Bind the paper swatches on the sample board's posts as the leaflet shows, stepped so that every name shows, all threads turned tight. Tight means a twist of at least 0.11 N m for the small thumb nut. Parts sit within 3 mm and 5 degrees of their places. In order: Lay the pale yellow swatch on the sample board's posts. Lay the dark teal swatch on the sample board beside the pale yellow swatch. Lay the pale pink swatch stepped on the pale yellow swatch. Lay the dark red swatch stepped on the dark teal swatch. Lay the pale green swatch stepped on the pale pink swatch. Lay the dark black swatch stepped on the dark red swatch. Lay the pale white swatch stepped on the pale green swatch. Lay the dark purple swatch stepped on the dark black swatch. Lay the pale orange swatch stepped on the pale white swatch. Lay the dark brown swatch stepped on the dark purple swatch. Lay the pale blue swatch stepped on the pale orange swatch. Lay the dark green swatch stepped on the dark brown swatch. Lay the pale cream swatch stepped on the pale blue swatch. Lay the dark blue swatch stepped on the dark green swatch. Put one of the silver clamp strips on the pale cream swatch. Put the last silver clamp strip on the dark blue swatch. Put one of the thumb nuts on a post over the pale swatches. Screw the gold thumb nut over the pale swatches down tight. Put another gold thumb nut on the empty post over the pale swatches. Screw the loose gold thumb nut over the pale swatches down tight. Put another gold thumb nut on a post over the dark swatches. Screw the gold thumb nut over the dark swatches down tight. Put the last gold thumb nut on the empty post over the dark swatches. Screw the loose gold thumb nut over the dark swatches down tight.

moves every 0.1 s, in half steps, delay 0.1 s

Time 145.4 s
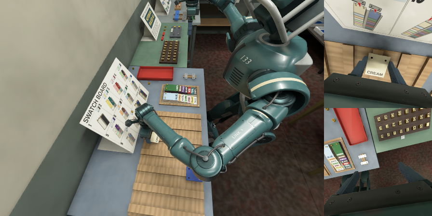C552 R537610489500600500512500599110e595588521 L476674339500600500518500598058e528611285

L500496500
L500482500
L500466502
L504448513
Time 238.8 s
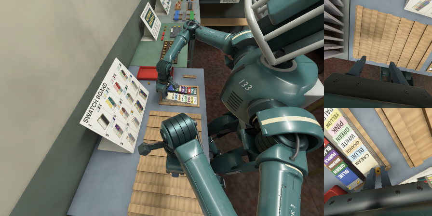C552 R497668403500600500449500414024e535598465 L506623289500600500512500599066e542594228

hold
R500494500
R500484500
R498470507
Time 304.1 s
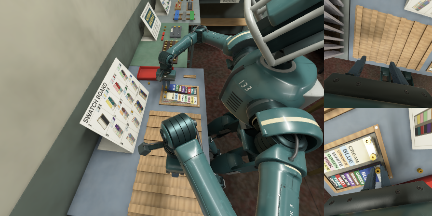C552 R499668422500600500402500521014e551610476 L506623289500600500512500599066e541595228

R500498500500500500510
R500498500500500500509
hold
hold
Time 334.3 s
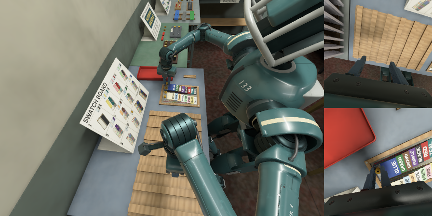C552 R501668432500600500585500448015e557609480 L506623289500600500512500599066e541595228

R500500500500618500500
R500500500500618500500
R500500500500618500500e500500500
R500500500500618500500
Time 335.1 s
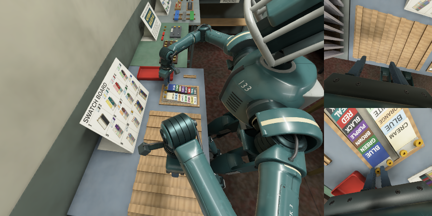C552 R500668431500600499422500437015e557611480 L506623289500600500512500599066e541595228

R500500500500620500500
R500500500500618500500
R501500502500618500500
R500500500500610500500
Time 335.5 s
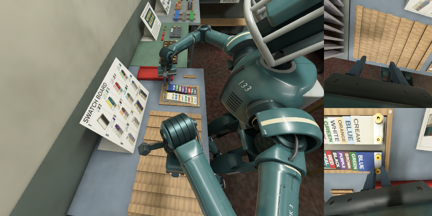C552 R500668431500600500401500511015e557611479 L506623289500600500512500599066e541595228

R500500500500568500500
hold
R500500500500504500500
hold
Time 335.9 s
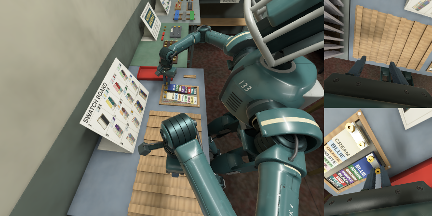C552 R500668431500600500408500540015e557612479 L506623289500600500512500599066e541595228

hold
R500500500500500500510
R500500500500500500508
hold
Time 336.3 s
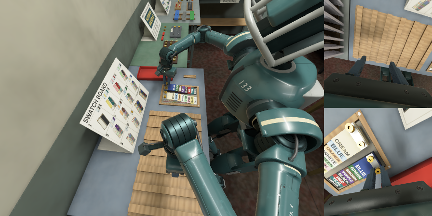C552 R500668431500600500408500540023e557612479 L506623289500600500512500599066e541595228

hold
R500500500500490500500
R500500500500450500500
R500500500500406500500e498490501
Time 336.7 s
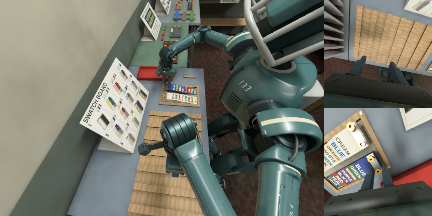C552 R500668431500600500403500525023e557612479 L506623289500600500512500599066e541595228

R501500502500386500500
R500498500500382500500
R500500500500382500500
R500500500500382500500
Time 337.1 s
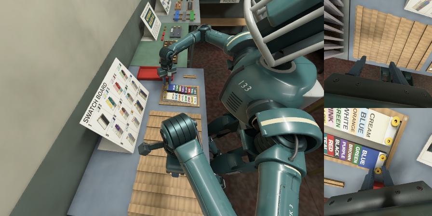C552 R500668432500600499420500441023e557611480 L506623289500600500512500599066e541595228

R500500500500382500500
R500500500501382502500
R500500500501382502500e501490502
R500500500502382499500
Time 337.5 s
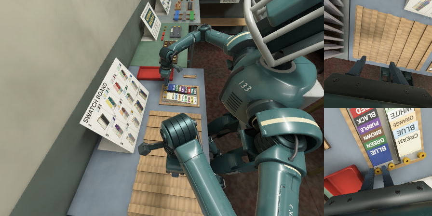C552 R500668432500600499496499400023e557610480 L506623289500600500512500599066e541595228

R500500500502382499500
R500500500500382500500
R500500500500382500500
R500500500500382500500
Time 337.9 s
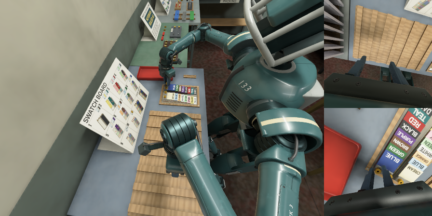C552 R501668432500600500576500435023e557609480 L506623289500600500512500599066e541595228

R500500500500382500500
R500500500502382499500e498490501
R500500500502382499500
R500500500500382500500
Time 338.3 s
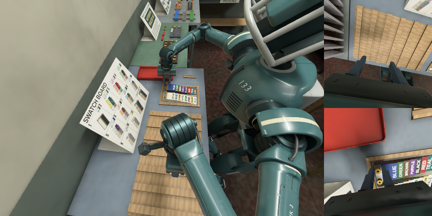C552 R500668432500600500598500519023e557608480 L506623289500600500512500599066e541595228

R500500500499382498500
R500500500502382499500
R500500500502382499500
R500500500500382500500
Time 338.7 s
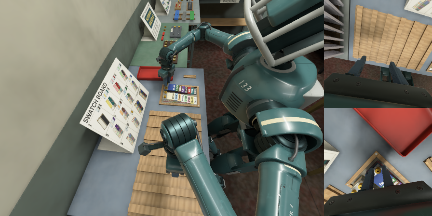C552 R501668432500600501546499589023e557608480 L506623289500600500512500599066e541595228

R500500500500382500500e497494499
R500500500502390499487
R500498500502432499500
R500500500500476500500
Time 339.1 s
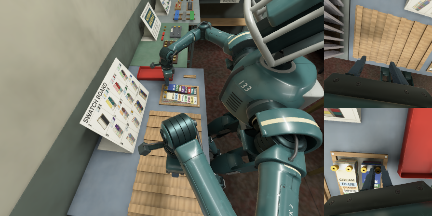C552 R500668432500600501473499596015e557607480 L506623289500600500512500599066e541595228

hold
R500500500500510500500
R500500500500552500500
R500500500500594500500
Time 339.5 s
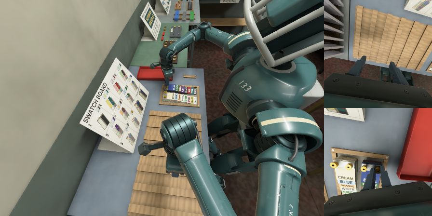C552 R500668432500600501499499600015e557607480 L506623289500600500512500599066e541595228

R500500500498614501500e500498500
R500500500498618501500
R500500500498618501500
R500500500500618500500
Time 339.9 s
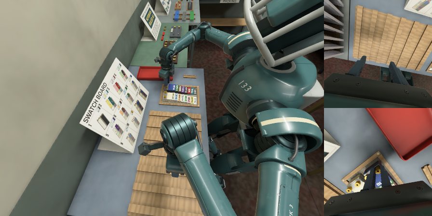C552 R500668432500600500569500572015e557608480 L506623289500600500512500599066e541595228

R500500500500618500500
R500500500498618501500
R500500500498618501500e503500501
R500500500500618500500
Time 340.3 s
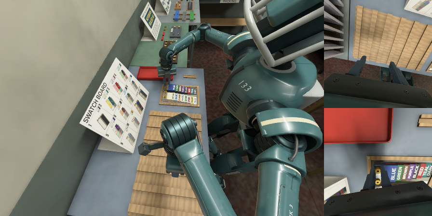C552 R501668432500600500598499479015e557609480 L506623289500600500512500599066e541595228

R500500500500618500500
R500500500500618500500
R500500500501618502500e500500500
R500500500501618502500
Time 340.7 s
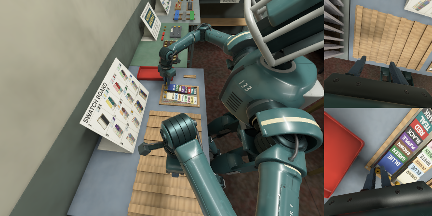C552 R501668432500600500554500416015e557609480 L506623289500600500512500599066e541595228

R500500500500618500500
R500500500498618501500
R500500500498618501500
R500500500500618500500e497498499
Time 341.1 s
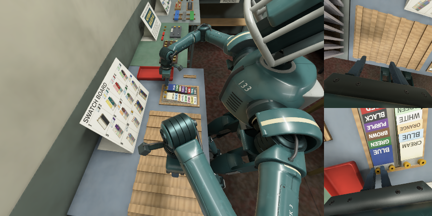C552 R501668432500600499468499405015e557610480 L506623289500600500512500599066e541595228

R500500500500618500500
R500500500500618500500
R500500500500618500500
R500500500500618500500
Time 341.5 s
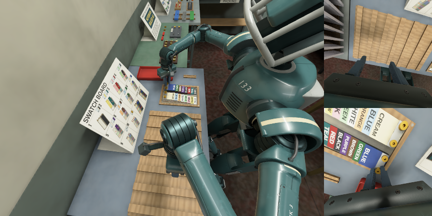C552 R500668431500600500403500477015e557611479 L506623289500600500512500599066e541595228

R500500500500618500500
R500500500500610500500e497498499
R500500500500568500500
R500500500500524500500
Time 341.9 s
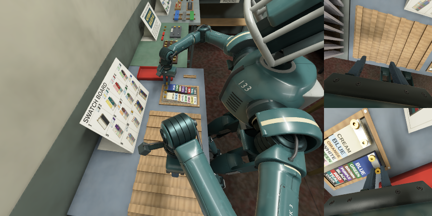C552 R500668432500600500408500538015e557611479 L506623289500600500512500599066e541595228

hold
hold
R500500500500500500510
R500500500500500500508
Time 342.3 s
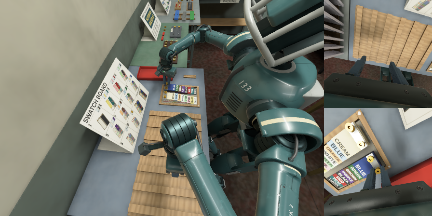C552 R500668432500600500408500540019e557611479 L506623289500600500512500599066e541595228

hold
hold
R500500500500492500500
R500500500500450500500
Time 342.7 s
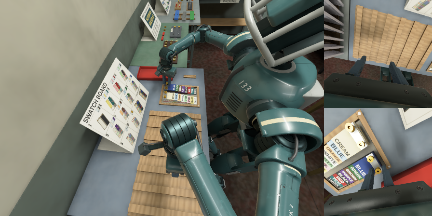C552 R500668431500600500407500538023e557611479 L506623289500600500512500599066e541595228

R500500500500406500500
R500498500500386500500
R500498500500382500500
R500500500500382500500
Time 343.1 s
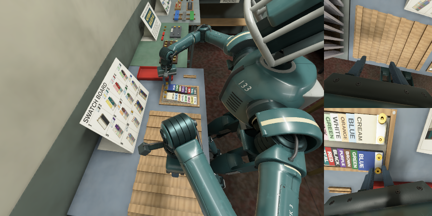C552 R500668431500600500408500460023e557611479 L506623289500600500512500599066e541595228

R500500500500382500500
R500500500500382500500e501492502
R500500500500382500500
R500500500500382500500
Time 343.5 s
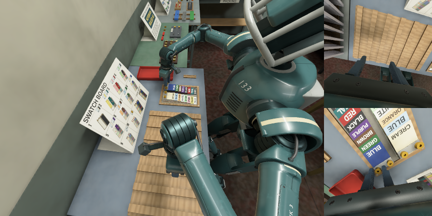C552 R500668431500600500485500401023e557610480 L506623289500600500512500599066e541595228

R500500500500382500500
R500500500500382500500
R500500500500382500500e501492502
R500500500500382500500
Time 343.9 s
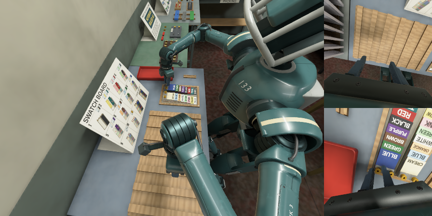C552 R500668431500600499568499427023e557609480 L506623289500600500512500599066e541595228

R500500500502382499500
R500502500502382499500
R500500500500382500500
R500500500500382500500
